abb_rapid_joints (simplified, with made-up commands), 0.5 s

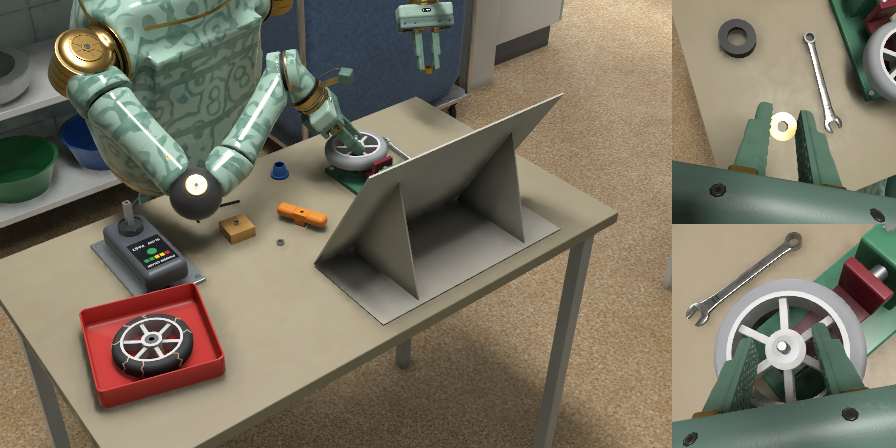R joints 70 3 -71 117 70 -112 -98, 432 127 894, 42 47 -77, 74 -67 0, 45. L joints 85 96 -61 128 -97 73 -30, 445 345 981, 43 -38 -82, -66 -75 0, 21. Torso joints 220. Camera 1387 -1023 1799, -53 60 -60, 76 65 -1
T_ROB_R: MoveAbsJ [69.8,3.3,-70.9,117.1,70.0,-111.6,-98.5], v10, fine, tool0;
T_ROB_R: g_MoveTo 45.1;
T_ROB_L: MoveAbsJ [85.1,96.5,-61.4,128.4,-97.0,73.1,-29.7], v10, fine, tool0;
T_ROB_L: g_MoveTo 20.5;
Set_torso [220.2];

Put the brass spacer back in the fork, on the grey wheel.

T_ROB_R: MoveAbsJ [74.7,3.0,-67.0,118.1,80.4,-118.1,-94.0], v80, fine, tool0;
T_ROB_R: g_MoveTo 50.1;
T_ROB_L: MoveAbsJ [85.7,80.6,-58.0,131.8,-100.6,80.2,-31.0], v300, fine, tool0;
T_ROB_L: g_MoveTo 0.0;
